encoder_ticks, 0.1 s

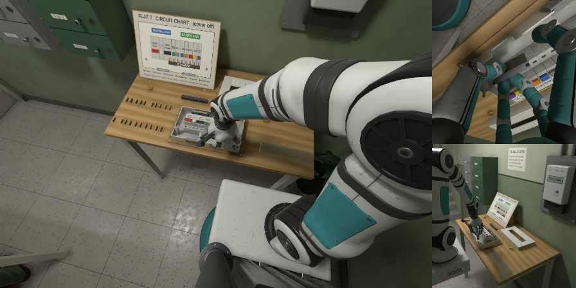R joints -44 6 136 -5 30 48, 348 262 105, 13 7 -99, 99 0 13, 10, tips 0 -10 147, 62 -20 146, 7 12 147, -9 12 146, -62 -20 146. Torso joints 685. Base. Camera 1 202 760, 43 10 -90, 23 -97 0
1551,2111,3600,1994,2389,2590,10,0,-10,147,62,-20,146,7,12,147,-9,12,146,-62,-20,146,685,0,0,2048

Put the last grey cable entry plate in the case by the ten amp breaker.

1550,2151,3606,1998,2344,2589,0,0,-3,143,62,-20,146,4,6,144,-7,5,143,-61,-20,146,685,0,0,2048
